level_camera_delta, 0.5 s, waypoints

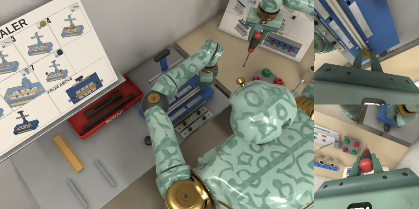R 366 810 731, 0 100 0, -95 0 30, 29. L 195 1013 668, 0 100 0, 9 0 100, 22. Base. Camera 1096, 1 87 49, 100 -1 0

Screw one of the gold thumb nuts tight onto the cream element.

R500500500500500500472 L501501500500639500478 B500500500
